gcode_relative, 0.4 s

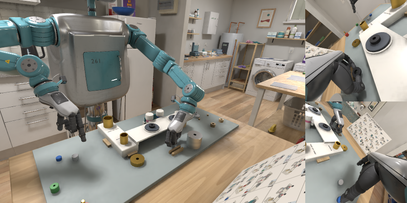R 404 -288 123, 2 0 -100, 97 26 2, 71, tips 15 -12 123, 15 103 125, 7 44 75. L 585 25 24, 0 0 -100, -20 98 0, 15, tips 17 -26 106, 18 -67 108, 6 -44 65. Base. Camera 898 -439 436, -63 67 -39, 71 70 5

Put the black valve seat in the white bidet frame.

T1 G91 G1 X0.0 Y0.0 Z0.0 A0.0 B0.0 C0.0 S70.9
T2 G91 G1 X-38.5 Y-22.0 Z41.0 A0.5 B-0.2 C12.0 S10.8
